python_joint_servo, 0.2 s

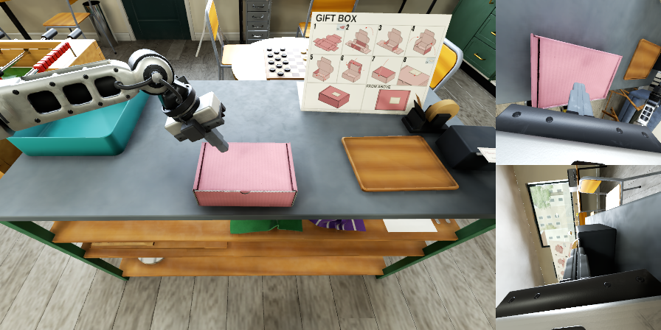R joints 8 39 36 43 -56 46 -23, 467 -671 918, 99 -13 -5, -7 -13 -99, 0. L joints 76 38 -85 97 -88 63 54, 464 58 976, 4 -47 -88, -3 -88 47, 0. Torso joints 479. Base. Head 0 52. Camera 116 -1 1346, 62 0 -78, 0 -100 0
right.servo_j([0.148, 0.681, 0.629, 0.753, -0.976, 0.795, -0.409])
right.gripper.move(0.000)
left.servo_j([1.322, 0.671, -1.476, 1.697, -1.528, 1.096, 0.937])
left.gripper.move(0.000)
torso.move(0.479)
base.move(0.000, 0.000, 0.000)
head.move(0.000, 0.901)

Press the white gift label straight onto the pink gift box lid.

right.servo_j([0.129, 0.658, 0.656, 0.809, -0.990, 0.781, -0.544])
left.servo_j([1.321, 0.675, -1.476, 1.700, -1.528, 1.095, 0.936])
